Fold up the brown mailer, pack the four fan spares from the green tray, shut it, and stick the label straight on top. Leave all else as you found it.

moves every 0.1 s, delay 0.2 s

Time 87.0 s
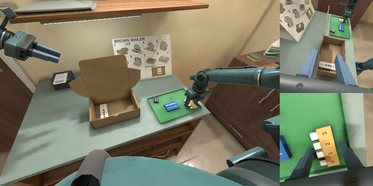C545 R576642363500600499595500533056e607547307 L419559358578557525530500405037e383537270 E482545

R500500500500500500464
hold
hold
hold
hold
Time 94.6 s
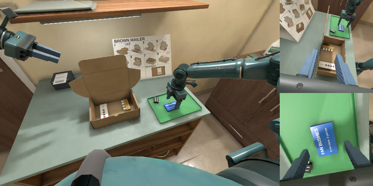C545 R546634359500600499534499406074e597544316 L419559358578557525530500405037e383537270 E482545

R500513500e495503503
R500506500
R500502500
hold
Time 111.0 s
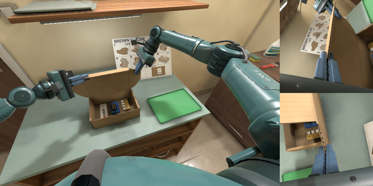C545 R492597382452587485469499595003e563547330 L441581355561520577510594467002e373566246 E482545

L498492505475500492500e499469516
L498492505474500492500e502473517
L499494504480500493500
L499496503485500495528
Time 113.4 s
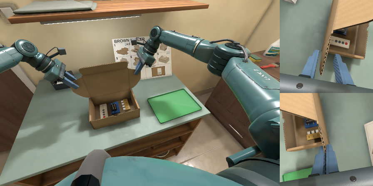C545 R492597382452586484469500595003e563546330 L422597359547587515531500405023e390543277 E482545

hold
hold
hold
hold
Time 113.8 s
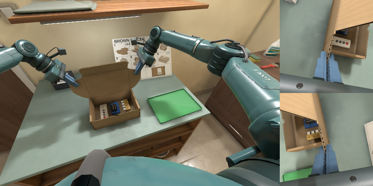C545 R493597382452586484469500595003e563546330 L422597360547587516531500405003e390543276 E482545

hold
R500500499500505500500 L501500499500496500500
R500500497500511500500 L502500497500490500500e489493490
R501500494500520500500 L504500495500481500500
R500499492500527500500 L505500493500473499500
R499499491499530501500e530491491 L507500492499469499500
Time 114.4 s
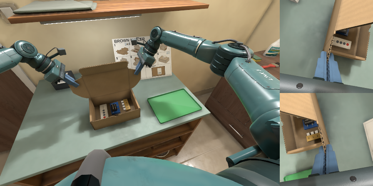C545 R493596381451587490480500598003e570545329 L422596359545587521541501409002e385540272 E482545

R498499490499532501500 L507500493499468499500
R497499489499534501500 L508501493500467500500
R496500489500534501500 L509501493501466500500e499476495
R496500489501531502500 L510502493502468500500
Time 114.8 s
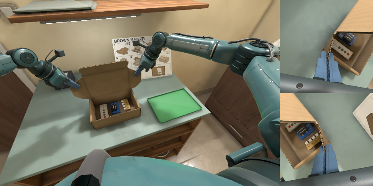C545 R493597378451587510518500598003e578543326 L424596356534586537573500431002e380536266 E482545

R496501489502530503500 L510503493503469500500e505492505
R495503488503531504500 L511504493505469500500e502510505
R495504486505531505500 L511505493507469500500e504518509
R496506485507530507500 L511507492511470499500e507518512
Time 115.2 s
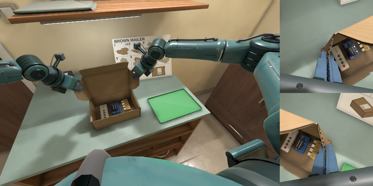C545 R491597373461584538566497575003e581538325 L429597353509584553598503479002e380530266 E482545

R497508484510529509500 L512509490514471499500e512518516
R498512483514526511500 L511512488518474499500e513524517
R499515482518522513500 L511516486523478500500
R502519482521516514500 L509520485526484502500
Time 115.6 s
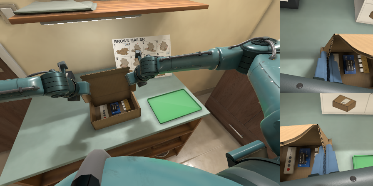C545 R490599367473575561590497544003e578542326 L433599349487575565598503517002e383536270 E482545

R504523483525510514500 L508524484529489504500e517543512
R505525484527506512500 L506526484529494505500e520545509
R505525487527503510500 L504526486528497507500e521544506
R504521491522501507500 L502522490522499506500e517539500
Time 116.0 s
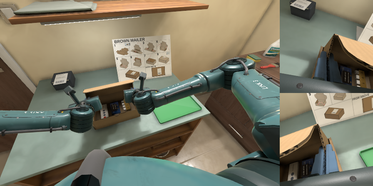C545 R490607358477540589597508521003e571563325 L438607342465539585591493540003e392555277 E482545

R503515494516501505500 L501516493516500504500e510533494
R501507497508501503500 L500509496508500502500e504521493
hold
R501500501
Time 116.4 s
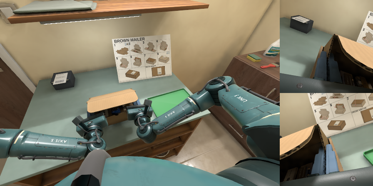C545 R491614354476512596597511523003e567572322 L440614338463511592592489538002e397567277 E482545

hold
R501500501500500500520
R501500501501500499500
R501500500501498497521
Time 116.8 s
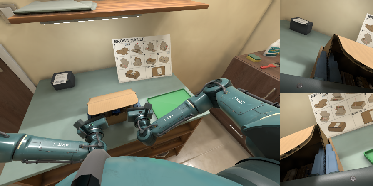C545 R491615354476509597597512523003e567573322 L440615338463509592592489538002e398569276 E482545

R501500495
R504499489500499498510
R511498481499499497500
R519496478496498495508e518492499
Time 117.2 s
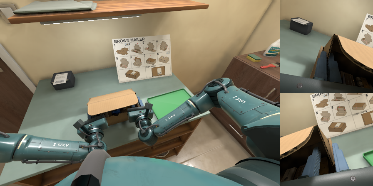C545 R492615354474509596596509525026e568572322 L440615338463509592592489538002e397569276 E482545

R528492486491496492500e533476500
R535487498485494487510e548458497
R531480506481493481500
R522474508480492477500e546449489
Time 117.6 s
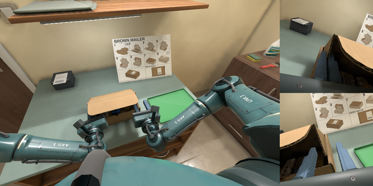C545 R500613346472517594596503528041e576568322 L440614338463509592592489538002e397569276 E482545

R510471507481489475509e530453490
R499470504482485472500
R489469500484481470509
R478472495487475468500
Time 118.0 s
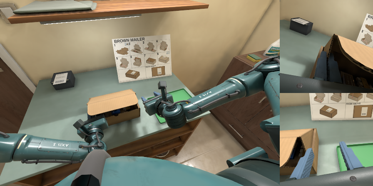C545 R510603349472551581589483541059e594547318 L439615338463509592592489538002e397569276 E482545

R470476491490471467500
R462481487493470470500
R456486485494471473500e445467514
R449493484496472478500e438474511
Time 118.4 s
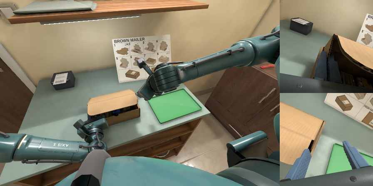C545 R501591348478577560555460573068e586527322 L439615338463509592592489538002e397569276 E482545

R443498483497474482500
R440502483498476485500
R441504483498478487500
R451510486498481489500
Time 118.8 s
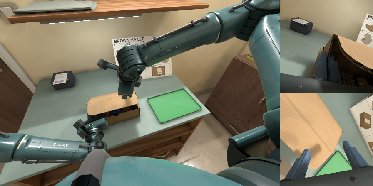C545 R477587340485588545501455589068e553516327 L439614338463509592592489538002e397569276 E482545

R464514489499486492500e460506497
R481515494500492496500
R494513497 L500501500500500499520
R499508500 L499501500499501501500
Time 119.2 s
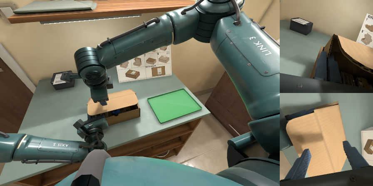C545 R460591335487591539475459587068e537518327 L440615338463509592592489538002e397569276 E482545

L500500498499502502518e495503495
L502499493499502502500e494509490
R500500500 L503499485499501502507e492513486
L501496476497501501500e486512480
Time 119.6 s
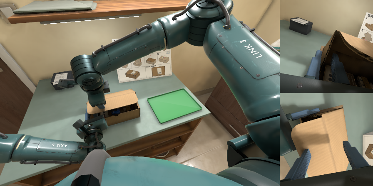C545 R458594335487591539472459587068e535519327 L439615337464509593593491536026e396570274 E482545

L494495471493503501513e477506473
L480493474485505501500
L468493482477508501519
L466495495469512501500
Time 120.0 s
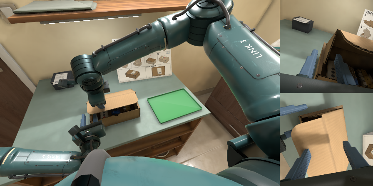C545 R458594335487591539472459587068e535519327 L439614328467514593594495534041e390574267 E482545

L471498505465517502514e465436469
L481500512466522503500
L488502514470525503509
L495503515477529503500
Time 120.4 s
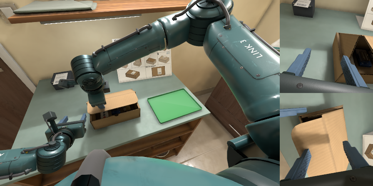C545 R458594335487591539472459587068e535519327 L426612325481551584598509517068e373553253 E482545

L500504514483533503500e505458507
L503504512488532502508
L503501510493523501500
L503502506496516501500
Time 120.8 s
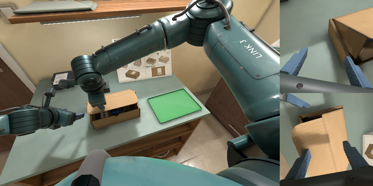C545 R458594335487591539472459587068e535520327 L423614331509577563595513472077e371534251 E482545

L502502504496514501500
L501502504496514501500e519475518
L501501506497513501500e511490511
L502502505497513500500e498511502
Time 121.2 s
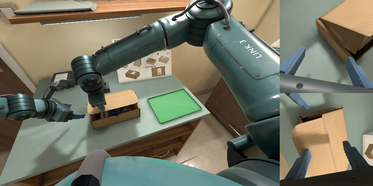C545 R458595335487591539472459587068e535520327 L424614334524582552583510445085e377522258 E482545

L503502506496516500505e489531497
L504504508494522501500e488546498
L505505510493527502500e496548506
L508508511494528501500e508534517
